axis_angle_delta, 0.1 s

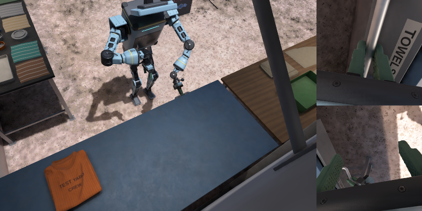R 415 -169 933, 18 0 -98, -98 0 -18, 90. L 621 95 712, 85 0 -53, 53 0 85, 14. Base. Camera 1493 -810 2323, -45 33 -83, 51 86 6

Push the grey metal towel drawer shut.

right position: 0.1 0.0 0.0; rotation: 0.56 0.82 0.10 0.1
left position: 1.4 0.0 0.0; rotation: -0.16 -0.84 0.52 0.3; gripper: 0.0
base: 0.0 0.0 0.0
